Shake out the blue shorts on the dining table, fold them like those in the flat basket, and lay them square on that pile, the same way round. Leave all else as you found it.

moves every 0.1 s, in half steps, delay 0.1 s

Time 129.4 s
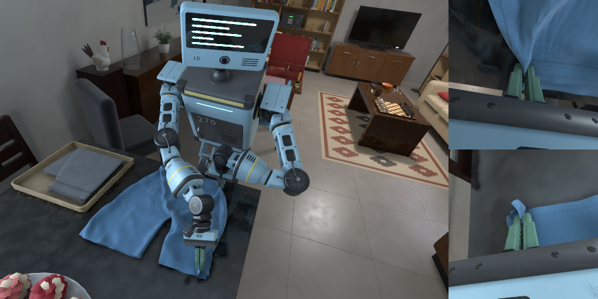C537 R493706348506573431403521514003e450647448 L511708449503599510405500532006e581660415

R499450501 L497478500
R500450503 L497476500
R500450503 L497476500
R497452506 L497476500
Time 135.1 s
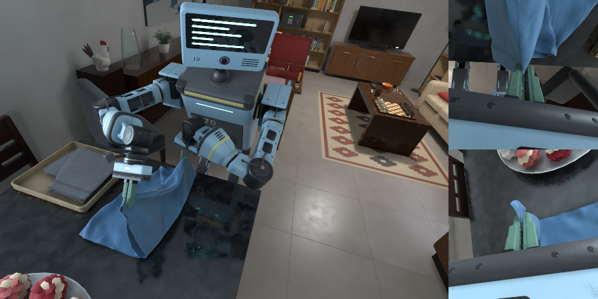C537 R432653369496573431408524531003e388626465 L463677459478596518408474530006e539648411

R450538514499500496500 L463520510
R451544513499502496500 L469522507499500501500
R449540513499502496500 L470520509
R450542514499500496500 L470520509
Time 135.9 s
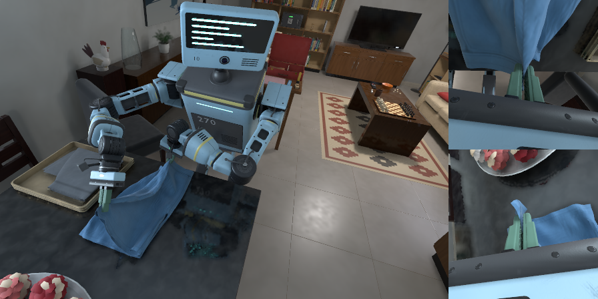C537 R409670375501571429410532530003e375635482 L448686463477596518409473530006e527651418

R453554514497500494500e486514532 L476526509499500499500
R454556513499500493500 L476526509
R454554513 L476526506
R460554510499500496500 L480528508500500497500
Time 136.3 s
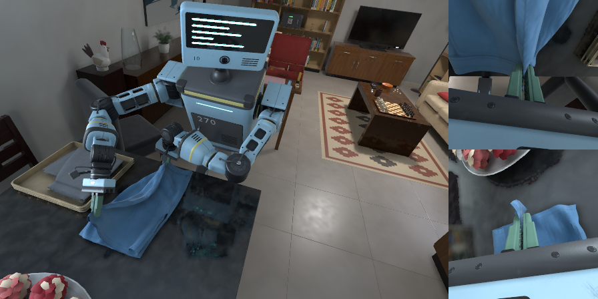C537 R398682378504569428412536530003e372639489 L442692465478596518409474531006e522652421

R466550507 L484528507
R469550507500500497500 L484528507500500497500
R469552507500500497500 L486530505
R469550507497500497500 L484530507499500499500
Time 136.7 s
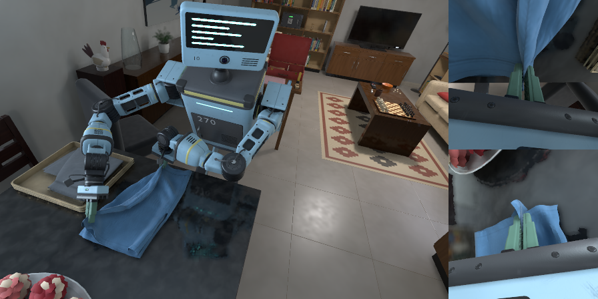C537 R390694380506569428412539529003e372643493 L438698467480596518408476531006e519654425

R471546508 L487528507499500499500
R481528506500502497500e499502501 L491516505
R494510503
hold
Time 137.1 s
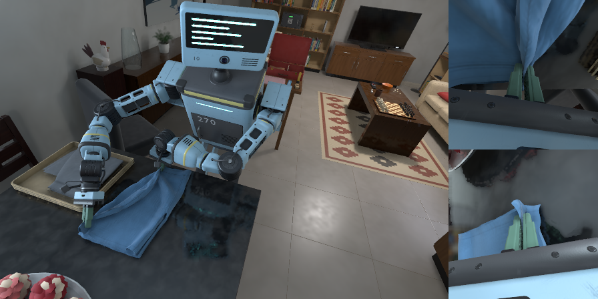C537 R385703381508568427413541529003e372646494 L435704468482597517408477531006e516656428

R500500500
hold
hold
R500502500500498500500 L500506500499498499500
R501504499499498501521 L499508501500498497520
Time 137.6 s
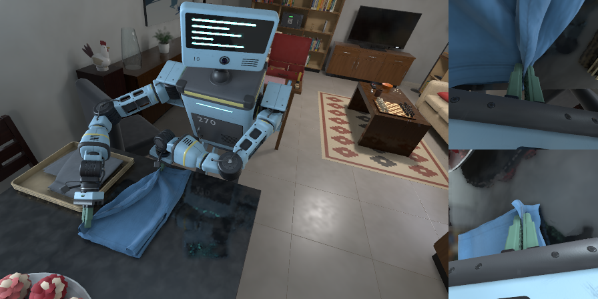C537 R385703381508568427414541529003e372646494 L435704468481597517408477531006e516656428

R500502500499498501500 L496506501
L496500501
R497498500 L496498501500500503500
R496498501500500500504 L494496503501500504504
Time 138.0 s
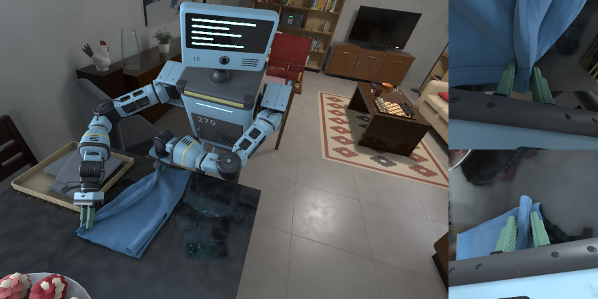C537 R385704381508568427413540528024e372646494 L435705468482597517407478530026e515656428

R486496505 L486496505501500507500
R476494509 L477494508502500511504
R471486510 L477486508504500510500
R476474509503500500500 L483474505503500509506
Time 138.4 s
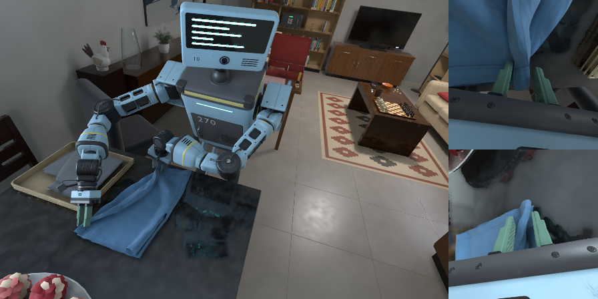C537 R381703383508568427413540528028e371645496 L431704469476595518409471530034e515657429

R488454508508496500500 L499450501501500504500
R501438510514494503503 L518430499500500497510
R516442520518494505500 L541422494497500491500
R527456532518496505500 L561424489495500486506
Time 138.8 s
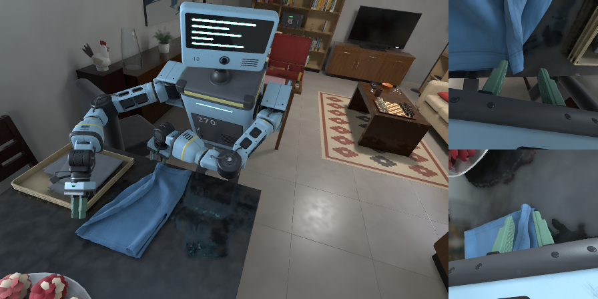C537 R379692385509573432411537528031e369640497 L433691469475595519409471529050e515653427

R533462538518496505500 L575434484495500483500
R536462538518496505500 L584448481496500481504
R534462536517498506500 L590460479495500480500e535466464
R534462536515498505500 L590466479494502481500e538446459
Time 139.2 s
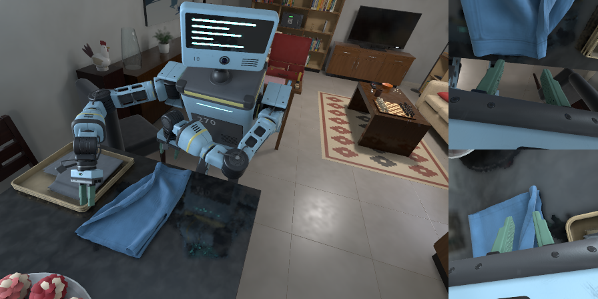C537 R386683393507582443409529531031e367634499 L449678466487598515406483530060e519646420

R533462538517496503500 L588470477494502481500e541432456
R533464538518496505500 L588476477496500481500e545438460
R534462539518496505500 L588482477496500484500e553456466
R536462538518496505500 L590488476498500489500e563456468
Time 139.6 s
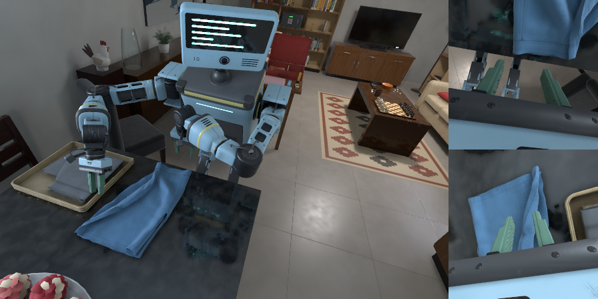C537 R394675402505589454408522532031e366629499 L469672461500599511405496531060e529633411

R534462536518496505500 L589494475499500493500e576466470
R534462536518496505500 L586498472e583488474
R533460538515496505500e503472489 L586500472e588498480
R534464539515498505500 L586502472
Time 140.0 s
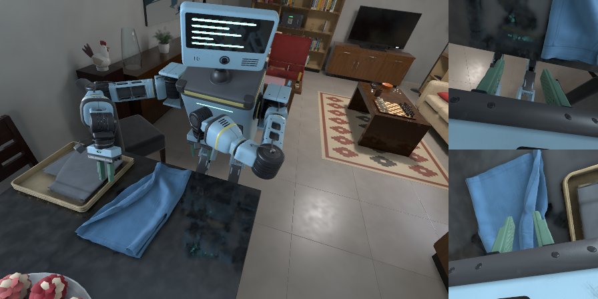C537 R401667410503594466406514531031e366623497 L488671455503599510405500531060e545627405

R534460539518498505500 L586500469
R533464535518496505500 L579500470
R519476520 L549500482
L516500493
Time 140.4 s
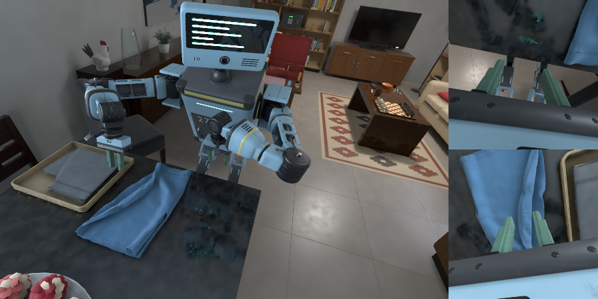C537 R408658418499597477405507531031e367618494 L506671449503599510405500531060e566628403

R497502503 L499500499499500499500
L497500500
hold
hold
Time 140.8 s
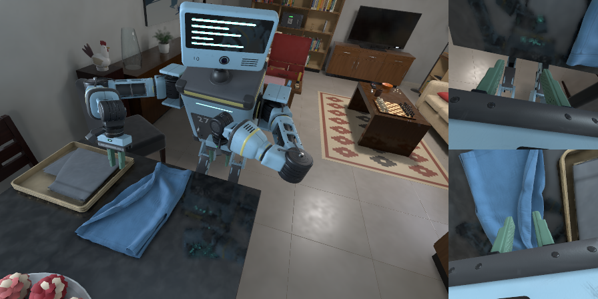C537 R408658419500598478405507531031e367618494 L506671449504599510405501531060e569628403

hold
R507510502503484503540
R514520503506468503540
R517526503506464503540
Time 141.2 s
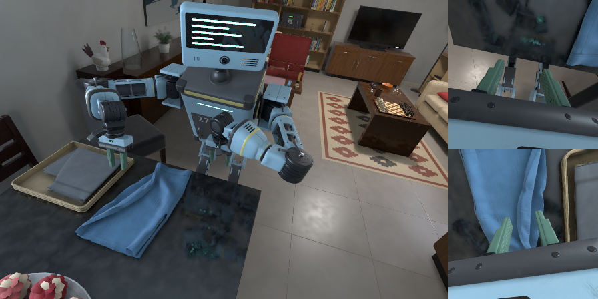C537 R409660419500598479403505523046e367618493 L506671449504599509405501531060e568627403

R515526505504464504540
R517524506504462504540
R517522506506462503528
R515524505506464503500
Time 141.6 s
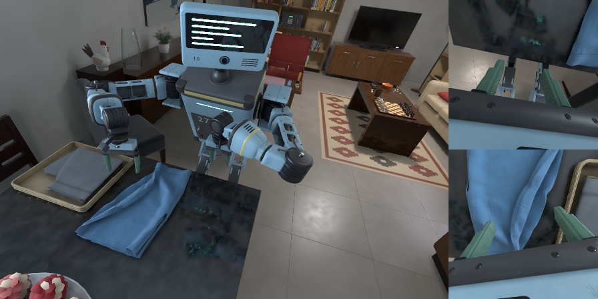C537 R413665420503599483400502494104e368620492 L506671449504599509405501531060e568628403

R515524505504464504500e505502490
R517524506504464504500
R517522506504464504500
R514524506506464503500
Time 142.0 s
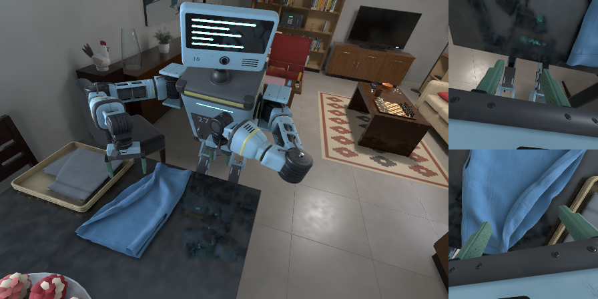C537 R416671421504599488406500467110e369621489 L506671449504599510405501531060e568628403

R514524506506464503500
R514524506506464503500
R515524505504464504500
R515522505504464504500
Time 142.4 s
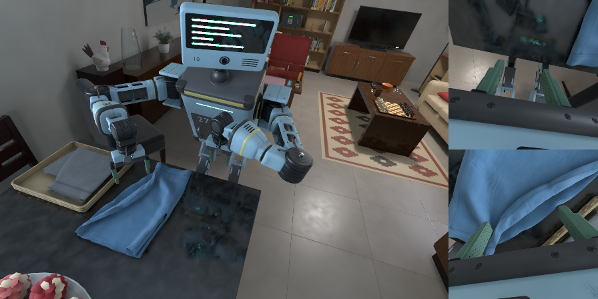C537 R419676422504600493418499442110e371624487 L506671449504599509405501531060e568628403

R514522506504464504500
R514524506504464504500
R514524506506464503500
R514524506506464503500
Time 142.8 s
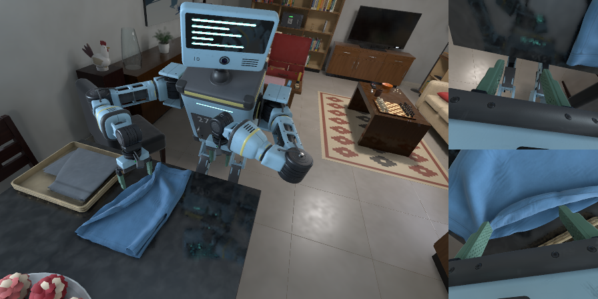C537 R423681424502600497438499422110e372626484 L506671449504599509405501531060e568628403

R515526505504466504500e510502485
R518540508503480503500
R521554508
R524564511
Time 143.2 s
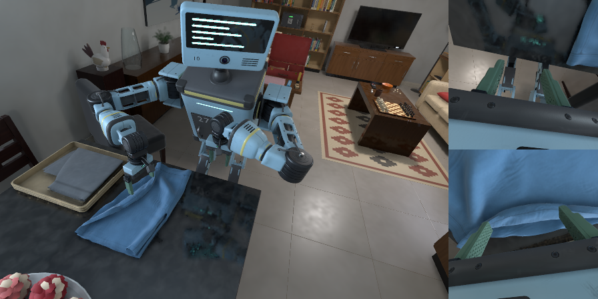C537 R426689425500600500454500411110e375627481 L506671449504599509405501531060e568627403

R521560511
R512550507
R504540502
R501536499
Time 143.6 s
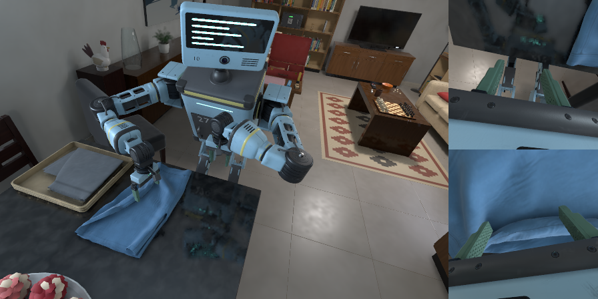C537 R430701427500600500454500411110e376634480 L506671449504599510405501531060e568627403

R499532501
R486518508
R471506513
R466500516
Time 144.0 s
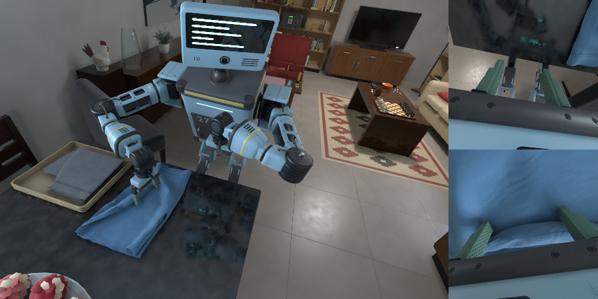C537 R428706428500600500454500411110e376637481 L506671449504599510405501531060e569627403

R464500514
R464500514
R466500516
R466500516e482486528
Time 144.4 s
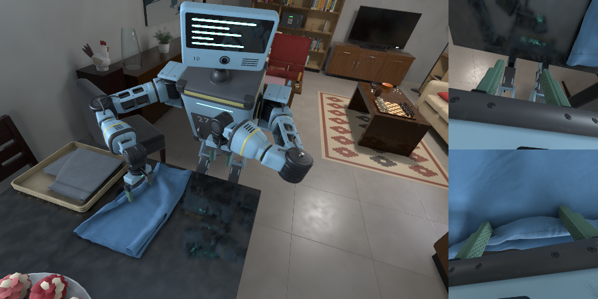C537 R420706431500600500454500411110e372636487 L506671449504599510405501531060e569627403

R466498516
R466496516
R467496517
R467496517
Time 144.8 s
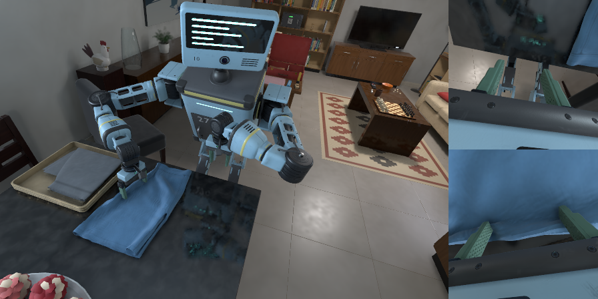C537 R413706435500600500454500411110e369634494 L506671449504599510405501531060e569628403

R467494515
R468490513
R470486515
R470486515
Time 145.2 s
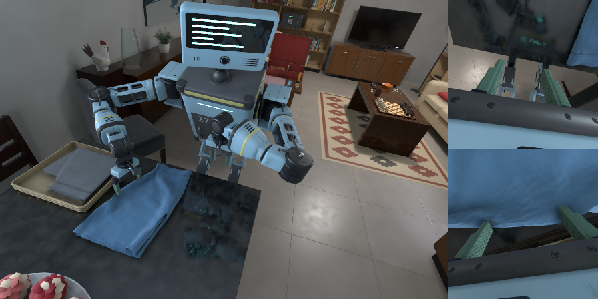C537 R406704438500600500454500411110e366632500 L506671449504599510405501531060e568628403

R473478512
R484444509
R496416507
R501440504
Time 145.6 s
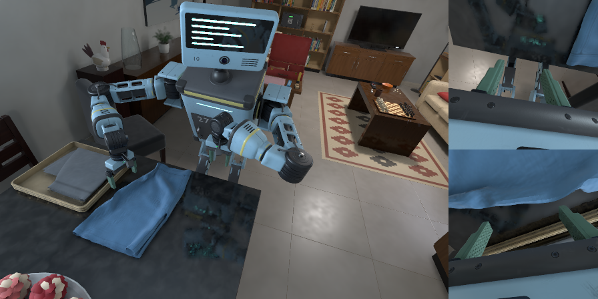C537 R401695441500600500454500411110e364629506 L506671449504599510405501531060e568628403

R501480501
hold
hold
hold
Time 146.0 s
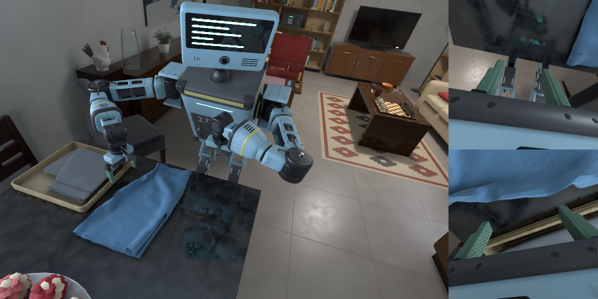C537 R401690441500600500454500411110e363626507 L506671449504599510405501531060e568628403

R514466495496496496500
R527430488493492493500e497474500
R532416487492492491500e499468496
R533418485492492491500e499472496
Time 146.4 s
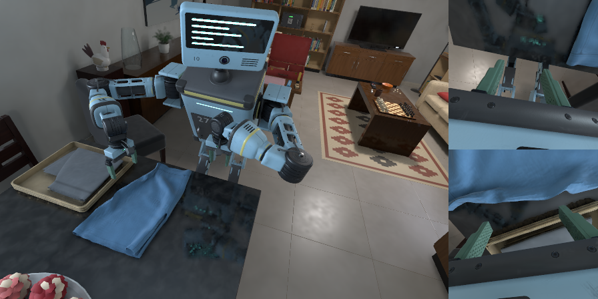C537 R405680439504600497457499410110e363624506 L506671449504599510405501531060e568627403

R532418487490492490500
R532416487490492490500
R532418487493494490500
R533418485493494490500
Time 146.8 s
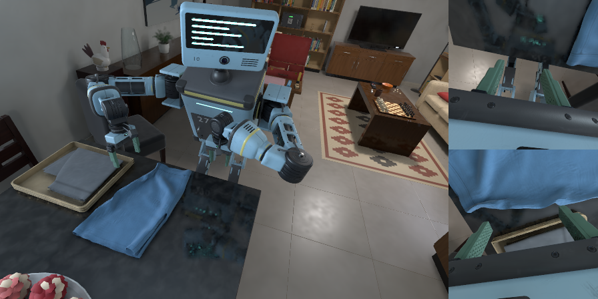C537 R412661437511599490462495408110e363618505 L506671449504599510405501531060e568628403

R533418485490492490500
R532418487490492490500e506470486
R533418488492492491500e509466480
R530424488492492491500e509474480
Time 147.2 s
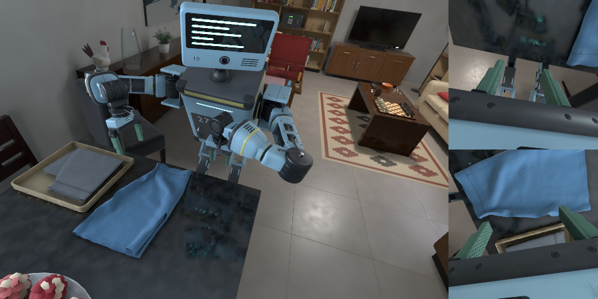C537 R419643433519597484467491406110e365612501 L506671449504599509405501531060e568628403

R519454494e506484489
R506486497
hold
hold
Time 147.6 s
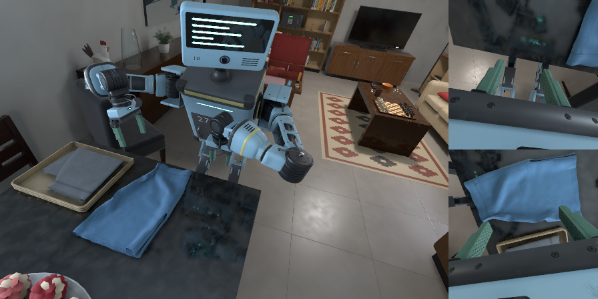C537 R422635432523596482469490405110e366608499 L506671449504599510405501531060e569627403

R500500500
hold
R504518504501500501500
R512550513504500504500
R518572519505500509500
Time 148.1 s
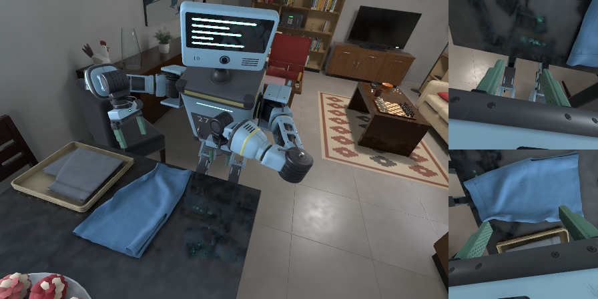C537 R423638433522596483469490405110e366609499 L506671449504599510405501531060e569627403

R521576519505500509500
R521578519507500507500
R521578519507502507500
R521578519507502510500e503518486
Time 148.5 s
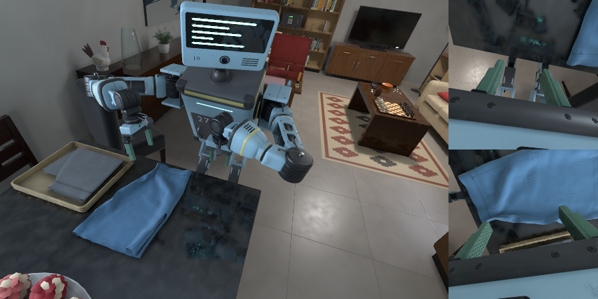C537 R428655437516598488470493405110e366614497 L506671449504599510405501531060e569627403

R521578519507500510500
R519576518507500507500
R521576519507500507500
R521576519505500509500
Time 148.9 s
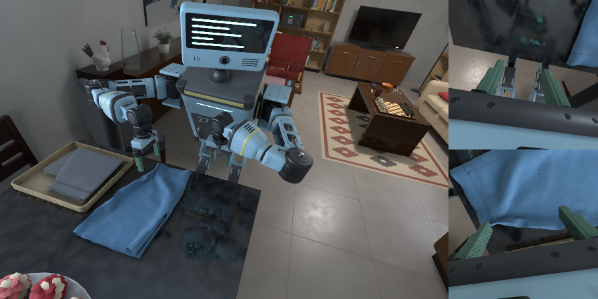C537 R432672441509599493469496405110e367620494 L506671449504599509405501531060e568628403

R521578519505502509500
R521578519508502509500
R521576519508500509500e519532471
R517576515504500507500e515528478
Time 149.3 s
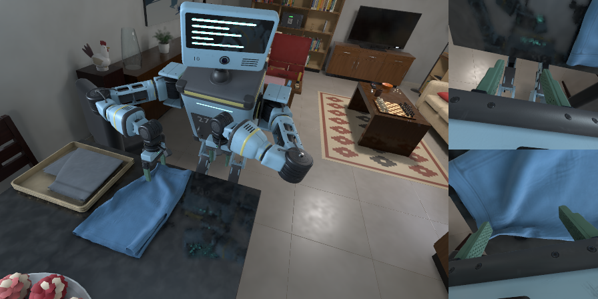C537 R437689446502600499469499405110e370628488 L506671449504599509405501531060e568627403

R507576507
R500560503
R500526500
hold
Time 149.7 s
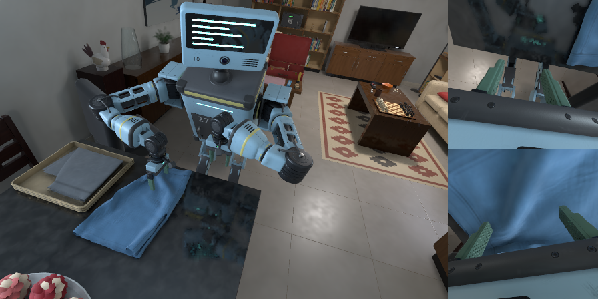C537 R438703447500600500469500405110e373634485 L506671449504599510405501531060e568628403

hold
R500500500
R499502499
R499506499
R500510500
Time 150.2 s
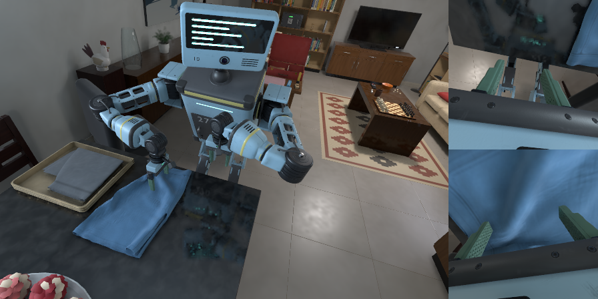C537 R438703447500600499469499405110e373635485 L506671449504599510405501531060e568628403

R501510501
R500508500
R500508500
R500510500
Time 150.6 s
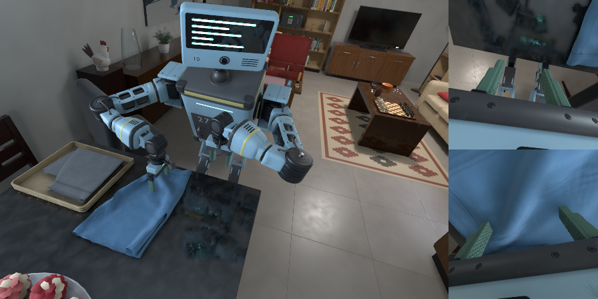C537 R438705447500600499469499405110e373636485 L506671449504599510405501531060e568628403

R500510500
R499510501
R499510501
R500510500503500500500
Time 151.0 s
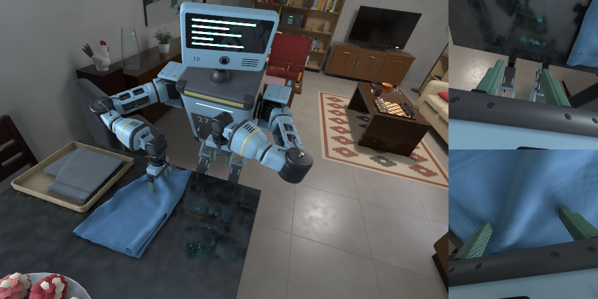C537 R438707447500600499469499405110e374637485 L506671449504599510405501531060e568628403

R500510500
R500500500500500500500
hold
hold
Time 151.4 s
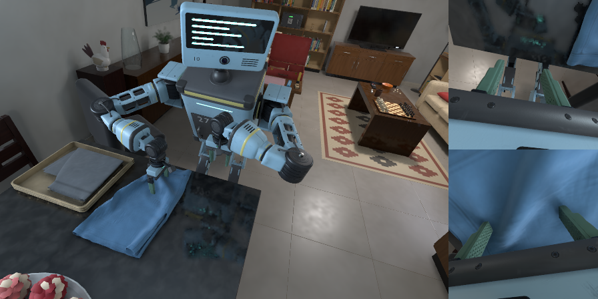C537 R438708447500600501469501405110e374637485 L506671449504599509405501531060e568628403

hold
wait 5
R501502504
R502502511500502500500
R505502517
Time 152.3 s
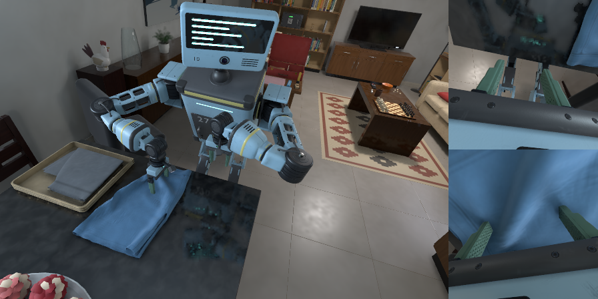C537 R438708448500600500469500405110e374638485 L506671449504599510405501531060e568628403

R505502517
R505504517
R504502516500502500500
R505502517
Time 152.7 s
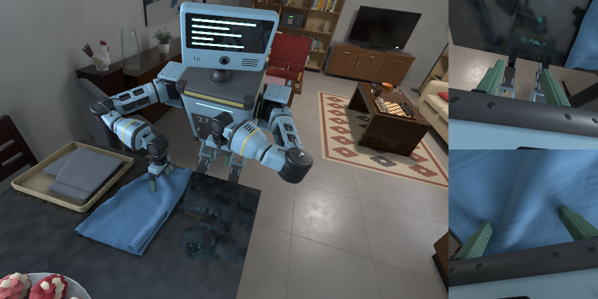C537 R439708451500600500468500405110e373638486 L506671449504599510405501531060e568628403

R507504516
R507502516500502500500
R505502517
R504504516
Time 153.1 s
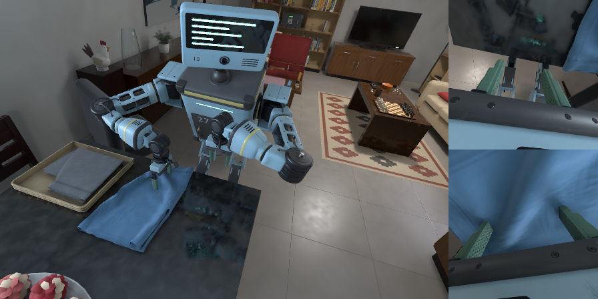C537 R441708454501600500467500406110e373639487 L506671449504599510405501531060e568628403

R504502516499502501500
R507502516
R507504516
R507502516500502500500
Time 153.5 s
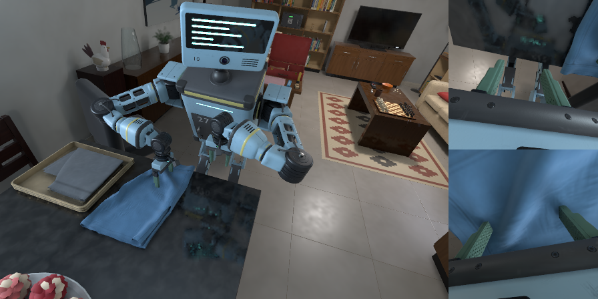C537 R442708457500600500466500406110e373640488 L506671449504599510405501531060e568628403

R505502517
R504504516
R505502514500502500500
R507502516
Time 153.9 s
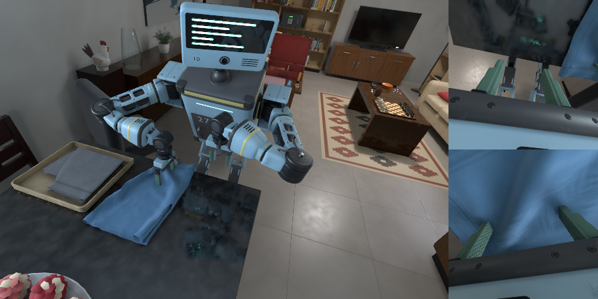C537 R443708461500600500465500406110e373640489 L506671449504599510405501531060e568628403

R507502516
R504502510
R501502504
hold
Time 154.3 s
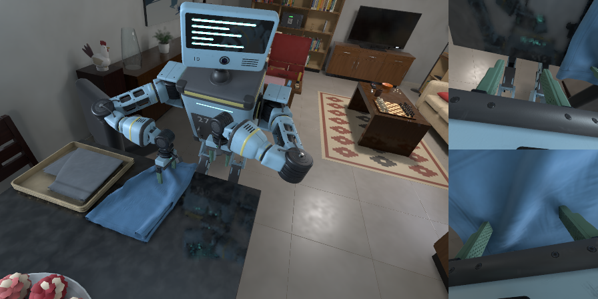C537 R444708464500600500464500407110e373641489 L506671449504599510405501531060e568628403

hold
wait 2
R499468493 L496500487501516501500
R499436484497500500490 L494502473503532506500
R500440467493500498470 L490504463501534510500
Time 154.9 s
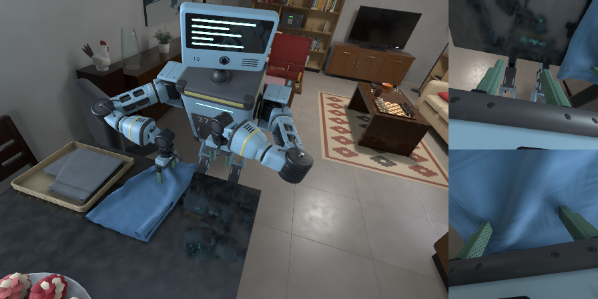C537 R444705463500600500464500407110e373640489 L506671448504599510407500536060e569628403

R500460453490498495500 L487506457500534514500
R499468446486496494500 L482506454499534517500
R499470446486496494500 L482504454502532517500
R497470448486496494500e496478498 L483504456501532516500
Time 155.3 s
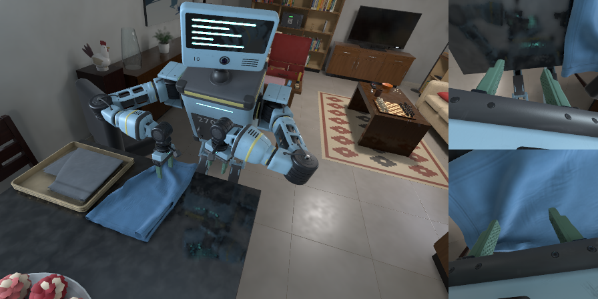C537 R444695454503600493466494406080e372635488 L503672439497599510420491559060e575630404

R500468448485496492500 L484504454499534517500
R499468449486496494500 L483504456499534517500
R499468449486496494500 L483504456499534517500
R500470448486496494500 L484506457501534516500
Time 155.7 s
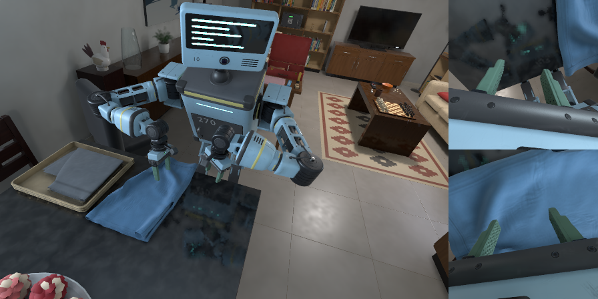C537 R443688443508598483468486406080e371631487 L499672429487598513439482577060e580633405

R500472450485496492480 L486506459498532516500
R504482461483496494500 L488506467488528514500
R506492475485496495500 L491506476477524513500
R509498480485496495500 L495506480473520512500e514494503
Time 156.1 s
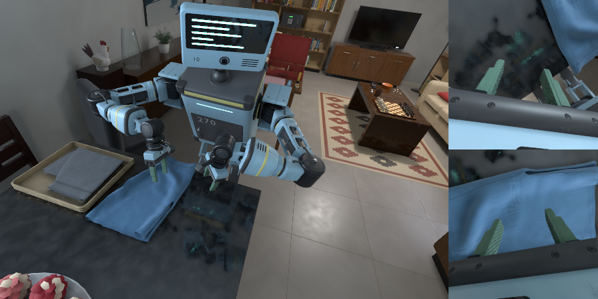C537 R444682432514595472470477407062e371630487 L496674420480597514461479590060e583635406

R510498482482496495500 L495506480473520512500e517494503
R510498482482494495500 L495506480471522513500
R510498482483494497500 L494506481471522513500
R511496479483494497500 L495504480473520512500
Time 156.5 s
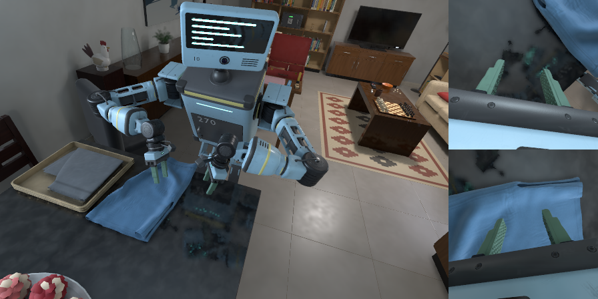C537 R446682428518590461472466410060e370631489 L495675416471596498478496598060e586634407

R509496480483496497500 L495506480471520510500
R509498480482496495500 L494506481471520510500
R510498482482494495500 L494506481473520512500
R509496480483494497500 L494504481473520512500
